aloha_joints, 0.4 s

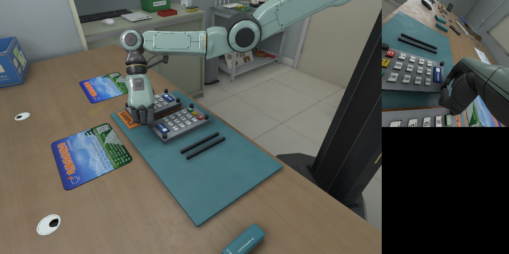R joints 5 55 37 35 -97 -95, 749 56 40, 0 -4 -100, -6 100 -4, 2, tips 22 41 129, 24 71 131, 8 52 90, -13 49 80. Torso joints 531. Base. Camera 656 705 522, -6 -78 -62, -100 9 -2
[0.082, 0.965, 0.652, 0.605, -1.693, -1.664, 0.02, 0.022, 0.041, 0.129, 0.024, 0.071, 0.131, 0.008, 0.052, 0.090, -0.013, 0.049, 0.080, 0.531, 0.000, 0.000, 0.000]

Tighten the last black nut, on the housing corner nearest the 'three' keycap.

[0.105, 0.769, 1.024, 0.627, -1.617, -1.262, 0.00, 0.023, 0.044, 0.127, 0.025, 0.065, 0.129, 0.008, 0.052, 0.088, -0.014, 0.049, 0.078, 0.531, 0.000, 0.000, 0.000]
